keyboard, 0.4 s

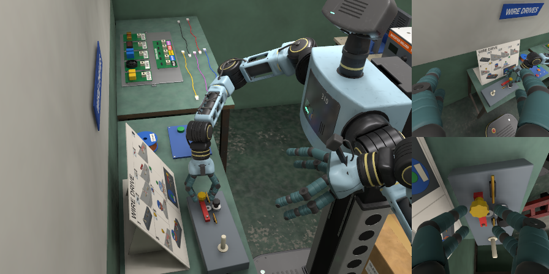R 2 964 897, 5 93 -37, 99 -1 12, 38, tips 18 -27 131, 19 28 131, -19 27 131, -19 -27 131. L 174 546 545, -81 51 30, 29 -10 95, 112, tips 19 66 131, 19 -66 131, -19 -66 131, -19 66 131. Base. Camera 1056, 1 62 78, 100 -1 0

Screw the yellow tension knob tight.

R> d2 f1 w1 q9
